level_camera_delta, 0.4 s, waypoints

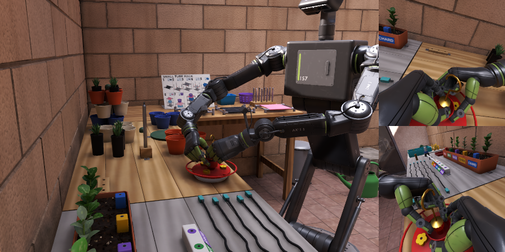R 77 406 1145, 65 70 -30, -40 -2 -91, 31, tips 16 15 124, 15 76 125, 6 45 63, -10 43 56, -22 42 51. L 83 383 1142, -40 65 64, 85 -1 53, 9, tips 14 -30 124, 15 -63 125, 6 -45 63, -10 -42 56, -22 -42 51. Base. Camera 469, 0 23 97, 100 0 0

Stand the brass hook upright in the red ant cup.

R501504501501500500484t501541487i506461485m500500500r500500500l500500500 L501495500500500500508t500508500i500492500m500500501r500500501l501501501 B500500500
